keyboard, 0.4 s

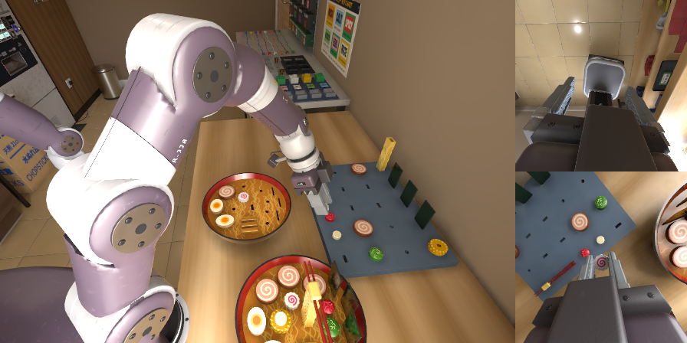R 142 465 397, 40 90 -17, -41 1 -91, 27. L -426 516 440, 0 100 0, 99 0 -10, 94. Base. Camera 594, -2 67 75, 100 3 0

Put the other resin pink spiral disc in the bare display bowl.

R> a94 f2 s3 x27
